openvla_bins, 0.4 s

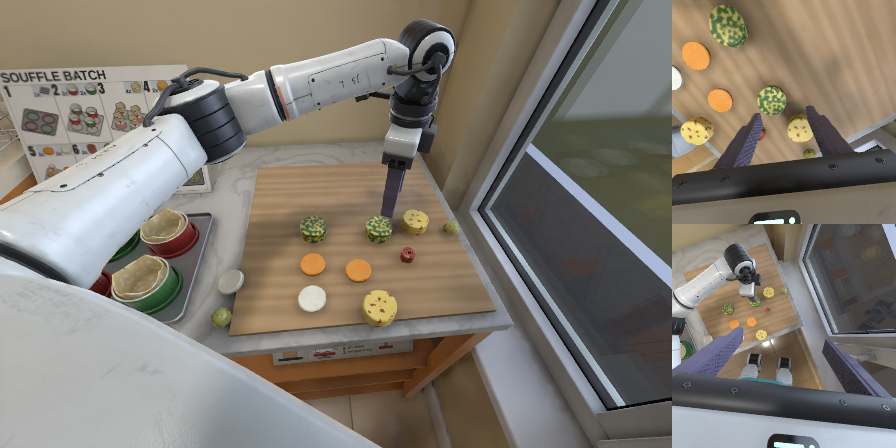R 163 -160 48, 14 40 91, 91 31 -28, 128. L 115 -53 532, 0 68 74, 35 -69 63, 71. Head 25 48. Camera 464, 0 -67 -74

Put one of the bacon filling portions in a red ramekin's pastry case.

128 128 128 128 128 128 255 174 139 145 127 135 136 141 128 128
